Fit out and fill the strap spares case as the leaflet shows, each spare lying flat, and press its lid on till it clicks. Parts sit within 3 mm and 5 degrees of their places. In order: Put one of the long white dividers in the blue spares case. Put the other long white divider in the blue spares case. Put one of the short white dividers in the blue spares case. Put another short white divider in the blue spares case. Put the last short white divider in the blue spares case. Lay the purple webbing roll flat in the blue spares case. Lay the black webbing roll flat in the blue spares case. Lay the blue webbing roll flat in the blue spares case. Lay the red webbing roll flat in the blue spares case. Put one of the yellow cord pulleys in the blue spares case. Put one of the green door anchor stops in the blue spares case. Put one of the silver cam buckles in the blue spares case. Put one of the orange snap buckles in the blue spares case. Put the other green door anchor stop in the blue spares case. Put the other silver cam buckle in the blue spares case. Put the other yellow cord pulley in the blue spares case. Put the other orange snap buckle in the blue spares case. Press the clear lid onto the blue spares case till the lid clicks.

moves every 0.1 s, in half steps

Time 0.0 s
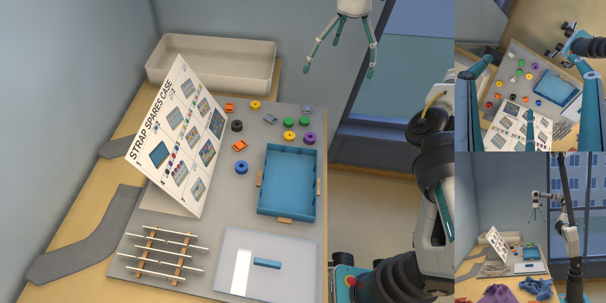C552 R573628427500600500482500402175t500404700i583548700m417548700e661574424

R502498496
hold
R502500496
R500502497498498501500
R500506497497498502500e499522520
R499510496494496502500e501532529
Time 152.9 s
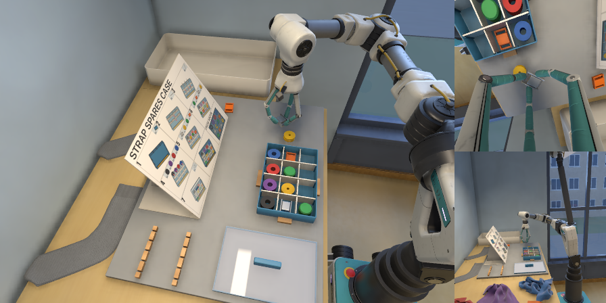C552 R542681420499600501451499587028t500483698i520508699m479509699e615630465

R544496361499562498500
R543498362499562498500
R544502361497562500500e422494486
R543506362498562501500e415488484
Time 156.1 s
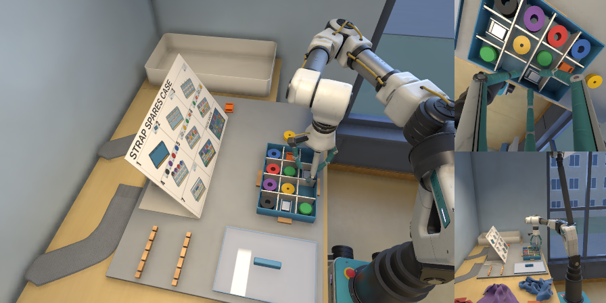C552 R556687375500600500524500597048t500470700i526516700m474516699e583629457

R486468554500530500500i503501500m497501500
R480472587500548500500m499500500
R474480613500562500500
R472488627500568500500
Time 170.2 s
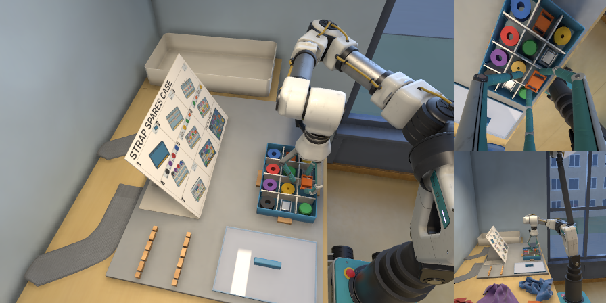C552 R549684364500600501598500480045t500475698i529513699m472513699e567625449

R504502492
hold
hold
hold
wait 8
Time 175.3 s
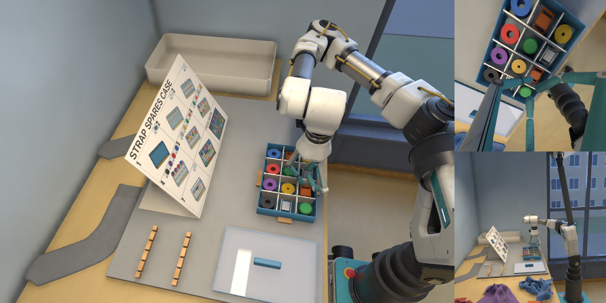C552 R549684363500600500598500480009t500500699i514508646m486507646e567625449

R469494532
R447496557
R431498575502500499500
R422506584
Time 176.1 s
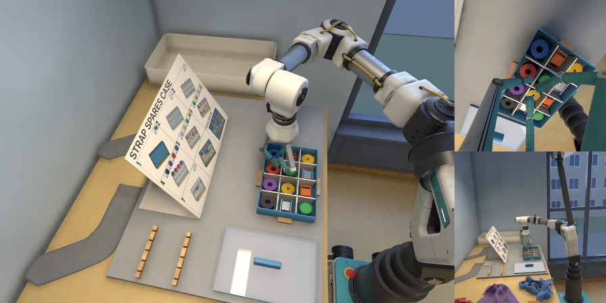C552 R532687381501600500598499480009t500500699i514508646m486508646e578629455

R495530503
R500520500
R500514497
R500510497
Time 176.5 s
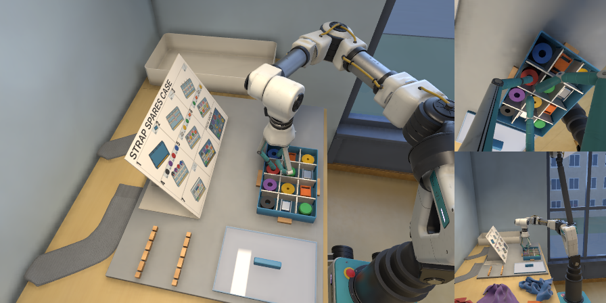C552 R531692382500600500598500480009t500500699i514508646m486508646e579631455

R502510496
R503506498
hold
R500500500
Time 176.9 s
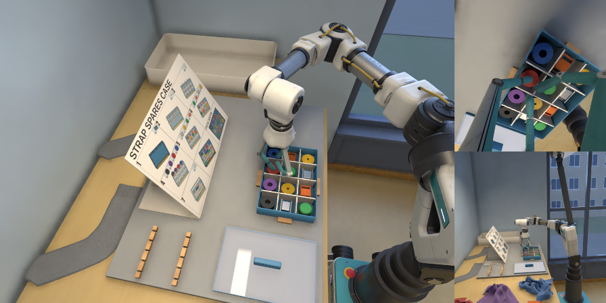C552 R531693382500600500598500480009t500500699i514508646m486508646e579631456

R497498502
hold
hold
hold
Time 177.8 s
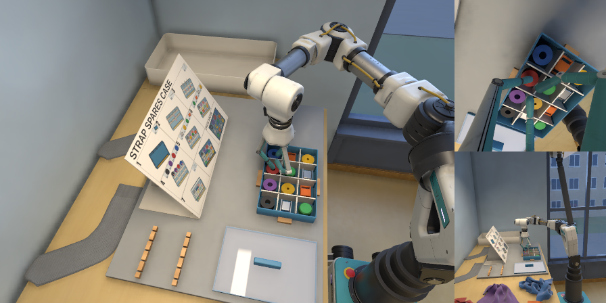C552 R530692383500600500598500480009t500500699i514508646m486508646e579631456

R500462497
R500456497
R500464497
hold
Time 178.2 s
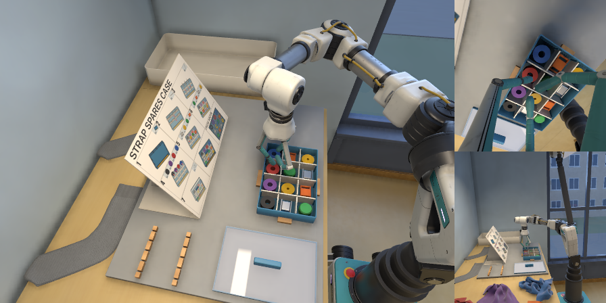C552 R530686383500600500598500480009t500500699i514508646m486508646e578629455

hold
hold
hold
R503494498
R503492498
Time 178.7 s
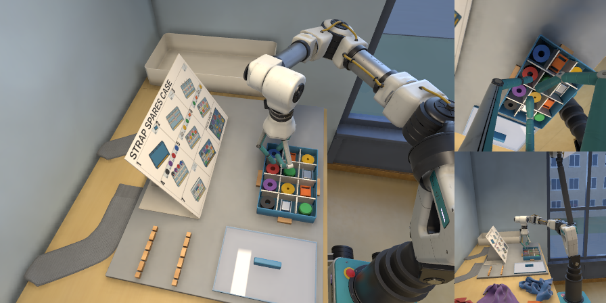C552 R530685383500600500598500480009t500500699i514508646m486508646e578628455

hold
hold
hold
hold
Rt500495502i501501505m499501505
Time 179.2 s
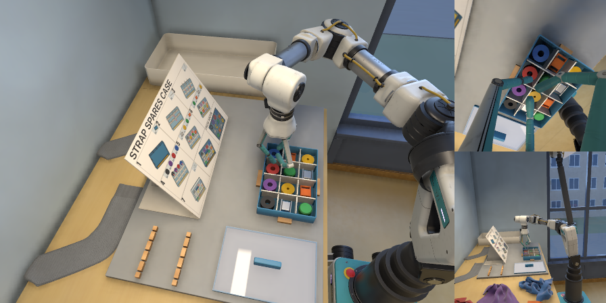C552 R530684383500600500598500480009t500500700i514508646m486508646e578628455

Rt500472507i512507528m487508528
Rt500438507i538522548m462523548
Rt500431501i555532543m445532543
Rt500437492i546526522m454527522
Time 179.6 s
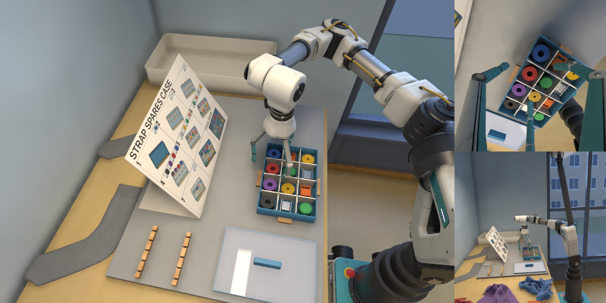C552 R530684383500600500598500480133t500429706i564537698m436537698e578628455

hold
Ri513507500m487507500
hold
Rt500499500
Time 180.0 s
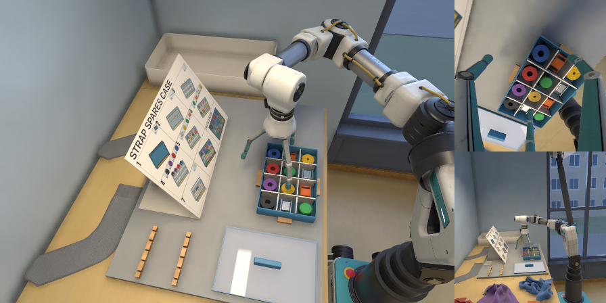C552 R530684383500600500598500480175t500404699i583548700m417548700e578628455

R500496486500494500500t500506500i493496500m507496500
R496494463500480500500t500512500i490494500m510494500
R491492431500460500500t500512500i490494500m510495500
R486490400500440500500t500512500i491495500m509495500e416490449
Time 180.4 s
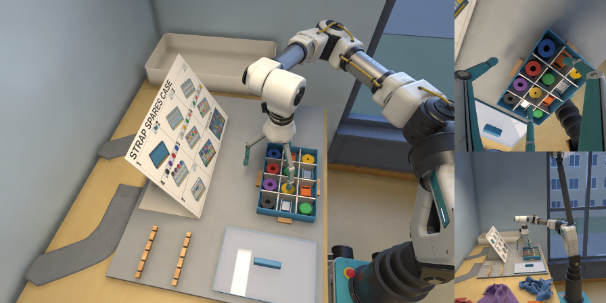C552 R529684377500600500600500492153t500417700i572541700m428542700e574628453

R484488377500426500500t500512500i490494500m510495500
R482488363500418500500t500512500i490495500m509494500
R483490358498414501500t500512500i490495500m509494500
R482492356498412501500t500512500i490494500m509494500
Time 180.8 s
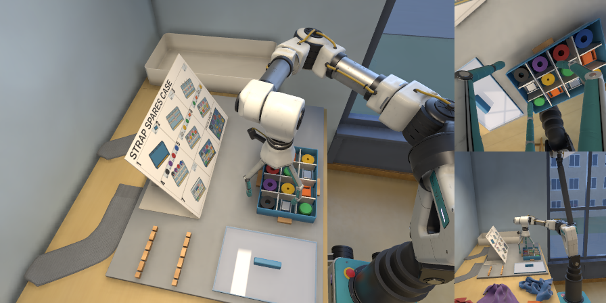C552 R526682356501600500593499536123t500433700i559534700m440534700e556626440

R482496356498412501500t500512500i490494500m510495500
R481498355498412501500t500512500i490494500m510495500
R481502355498412501500t500512500i490494500m510495500e417498382
R481506355498412501500t500512500i490494500m510494500
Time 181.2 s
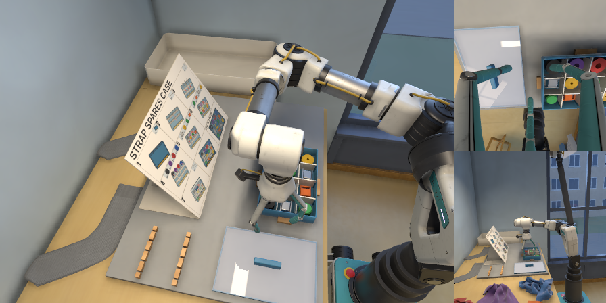C552 R523683334501600500566499575092t500450700i546527700m453527700e540625421

R483508361498412501500t500512500i490494500m510494500
R485508367498414501500t500512500i490494500m510494500
R487514392498430501500t500512500i490494500m510494500
R492524423500452503500t500512500i489494500m510494500
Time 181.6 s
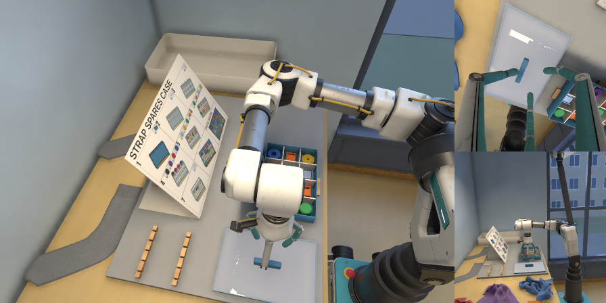C552 R520684314500600500528500596062t500466700i533519700m466520700e530626402

R496526456t500512500i489494500m511494500
R499520478t500510500i489494500m511494500
Rt500505500i495497500m510494500
Rt500503500i495497500m505497500
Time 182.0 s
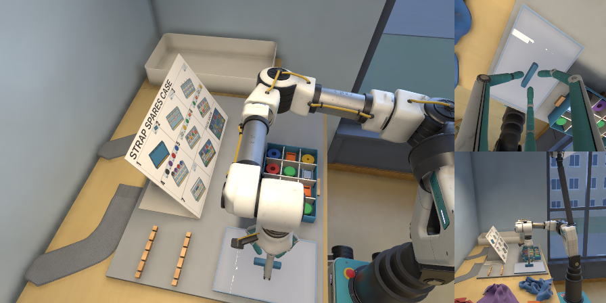C552 R519688310500600500521500598036t500477700i522513700m479512700e528627397

Rt500502499i497498499m502499499
R502498499t500507498i492495497m506496497
Rt500500501i499499500m501499500
R502506499t500498501m500500501
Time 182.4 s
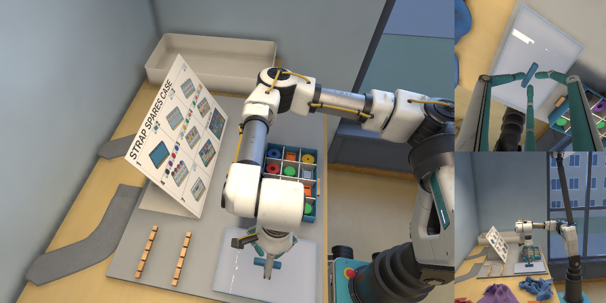C552 R519688310499600500521500598027t500480699i517510699m482510699e528627398

R504520499499500498500
R504532499
R503538500
R503534500t500505500i496498500m504497500
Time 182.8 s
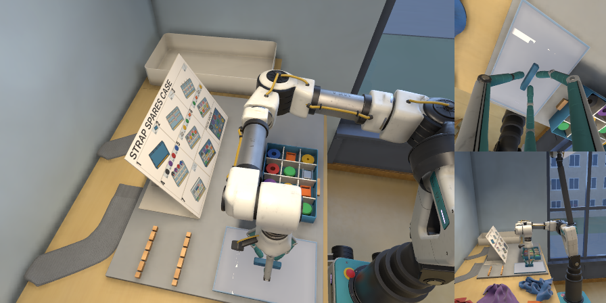C552 R519693310500600499521501598030t500478700i519511699m481511700e528630398

R502524499
Rt500505500i496498500m504497500
R502504496t500505500i496498500m505498500
Rt500501500i496497500m505498500
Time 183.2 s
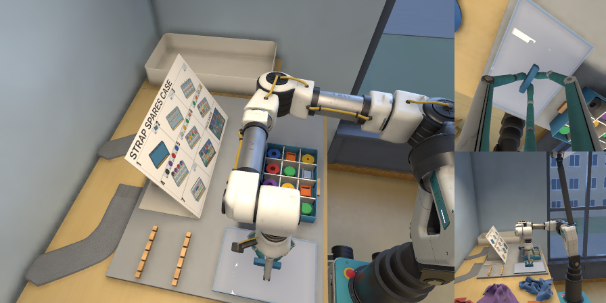C552 R520695311500600499521501598019t500484700i514509700m486509700e528632399

Rt500502499i498498499m502498499
R502500499t500506498i494495497m506495497
Rt500508497i493495497m506494497
Rt500508497
Rt500508498
R500486497i495495498
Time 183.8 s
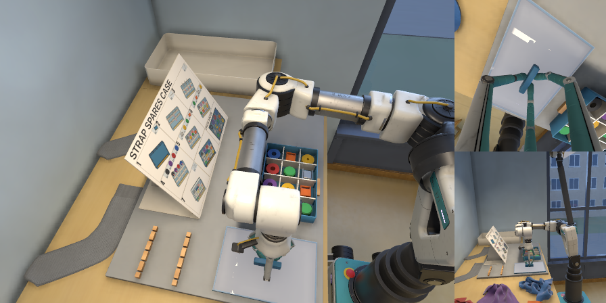C552 R520695311500600499521501598016t500485699i511508699m488508699e528632399

R500464497t500507498i494495497m507495497
R502436499
R504416502
R509416520502488499500
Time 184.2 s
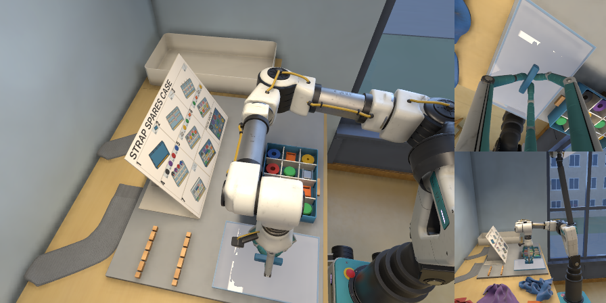C552 R520686311500600499520501598014t500485699i510508698m490508698e528628398

R517436545502466499500e518466543
R526460572502444499500e533462575
R533476592500430500500e544472594
R538484603500424500500e552488605
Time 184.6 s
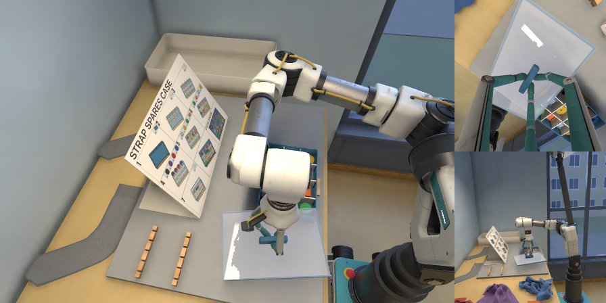C552 R523679322500600500492500600014t500485699i510508698m490508698e532622407

R539488607500420500500
R538492610500420500500
R538494610500420500500
R538496610499420498500e576522605
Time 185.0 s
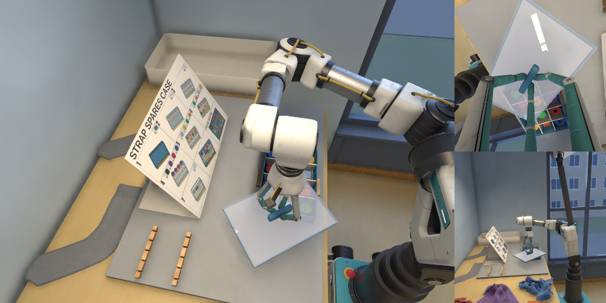C552 R529678340500600499450501587014t500485699i510508698m490508698e542623424

R538498610500418497500e587502603
R537502608500418497500e593498598
R539504607500418497500
R537506606498420497500
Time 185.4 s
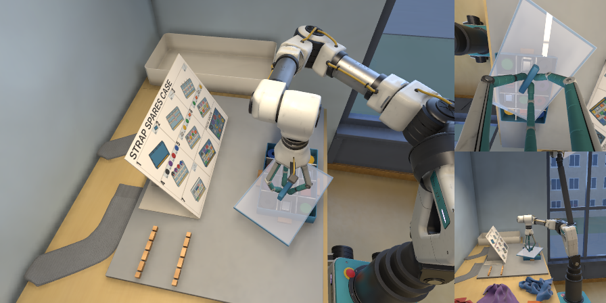C552 R535679358501600499418502557014t500485699i510508698m490508698e556624440

R536508604499422496500
R532510590499434496500
R526512565500450497500
R516512540500468497500
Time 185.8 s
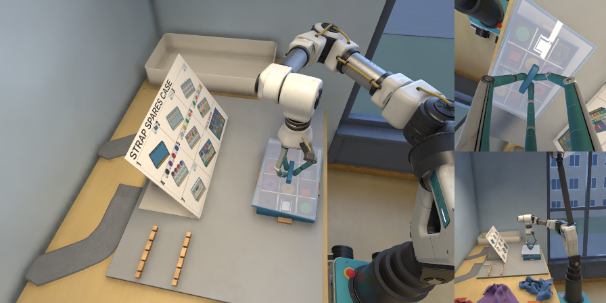C552 R540681371503600499403504526014t500485699i510508698m490508698e570628451

hold
hold
hold
hold
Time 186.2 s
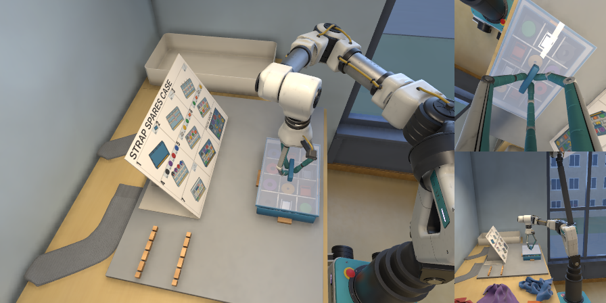C552 R540682373504600499402504521014t500485699i510508698m490508698e572629452

hold
R502500496
R500504497
R499508496502500499500
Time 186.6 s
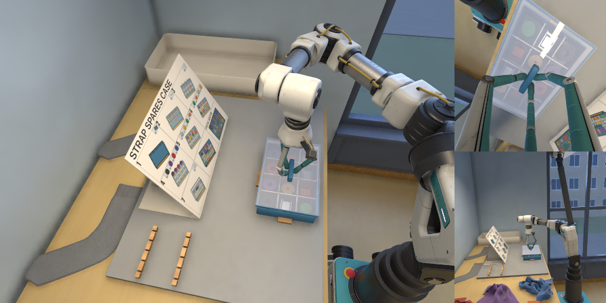C552 R540683373504600499402504521014t500485699i510508698m490508698e572630452

R499510496502500496500
R499510496
R502510496
R502510496
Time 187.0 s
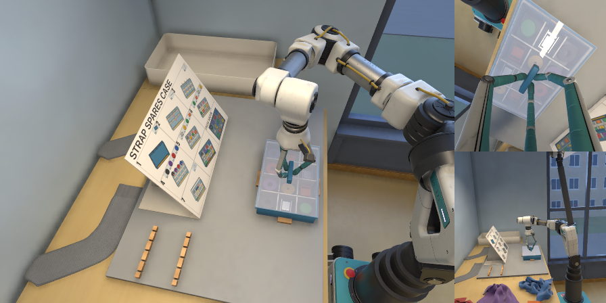C552 R540685373506600500402506521014t500485699i510508698m490508698e571631452

R502510496
R500512497
R500512497
R502510499
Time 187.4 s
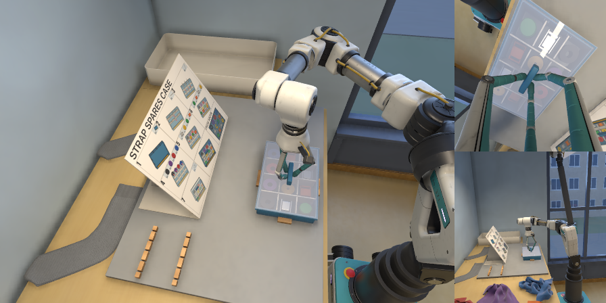C552 R540687373506600500402506521013t500485699i510507698m491507698e571632452

hold
R502496499
hold
hold
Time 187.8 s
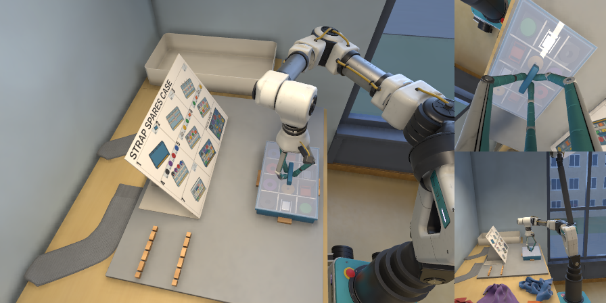C552 R540687373506600500402506521013t500485699i509507698m491508698e571632452

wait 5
R500504497
R500510497
R500516497
R500520497
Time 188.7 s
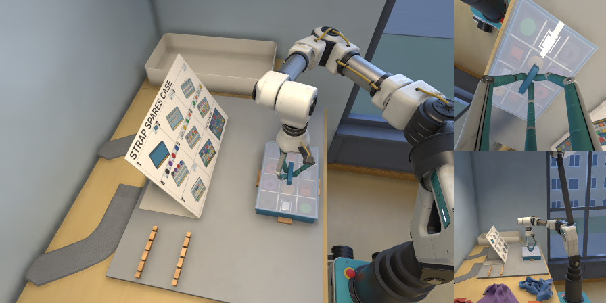C552 R540687373506600500402506521012t500485699i509507697m492507697e572632452

R500524497
R500526497
R502532499
R500536497
